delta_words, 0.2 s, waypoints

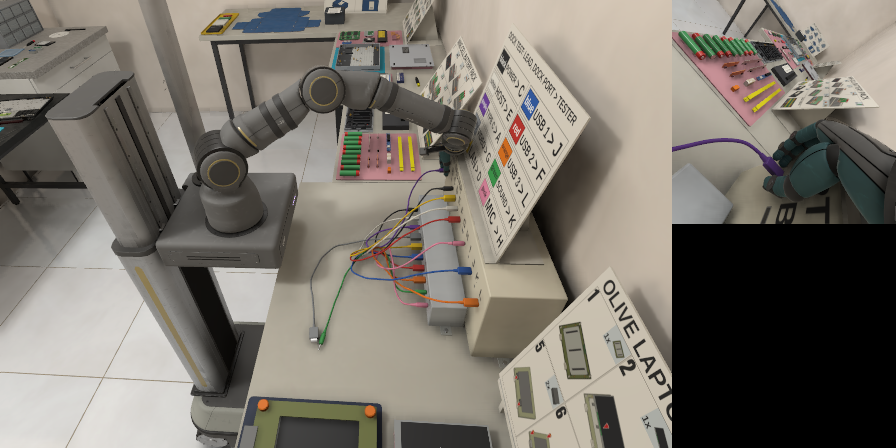R 264 639 913, 10 100 2, 10 -3 99, 20, tips 13 23 105, 20 56 106, 7 56 106. Base. Camera 776, -4 67 74, 100 5 0

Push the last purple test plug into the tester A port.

R left 5 up 10 tipaway 0 close 5t500502500i500497500m498498499 B500501500
